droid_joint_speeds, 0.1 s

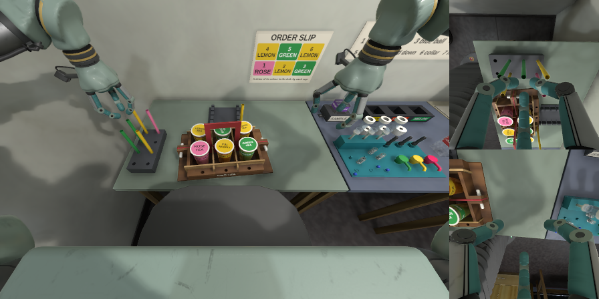R joints 125 56 -112 107 -106 112 -55, 444 -318 215, 0 0 -100, -41 -91 0, 77, tips 0 -47 147, 40 23 147, -40 23 147. L joints 109 56 -95 99 -120 122 32, 482 332 194, 0 -1 -100, 86 51 0, 22, tips 0 19 146, 16 -10 146, -16 -9 146. Torso joints 246. Base. Head 0 54. Camera 98 1 512, 59 0 -81, 0 -100 0

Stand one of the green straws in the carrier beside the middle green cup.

[0.00, 0.00, 0.00, 0.01, 0.00, 0.00, 0.01, 0.46, 0.000, 0.000, 0.000, 0.000, 0.000, 0.000, 0.000, 0.000, 0.000, -0.04, 0.00, 0.00, -0.01, -0.01, -0.04, 0.01, 0.84, 0.000, 0.000, 0.000, 0.000, 0.000, 0.000, 0.000, 0.000, 0.000, 0.000, 0.000, 0.000, 0.00, 0.00, 0.00]
